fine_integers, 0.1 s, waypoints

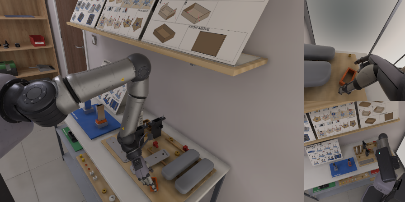R 173 -459 46, 15 -51 -85, -96 -27 -1, 52, tips 12 -5 105, 12 83 105, 6 36 62, -8 34 56. Base. Camera -299 -484 655, 88 9 -47, 13 -99 5
17270,-45860,4613,21859,-16541,6349,5199,1232,-483,10457,1216,8318,10528,550,3635,6212,-812,3375,5563,0,0,0

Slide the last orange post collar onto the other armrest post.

17270,-45860,4413,21857,-16549,6346,5057,1232,-238,10456,1218,8070,10529,551,3636,6222,-811,3380,5538,0,0,1
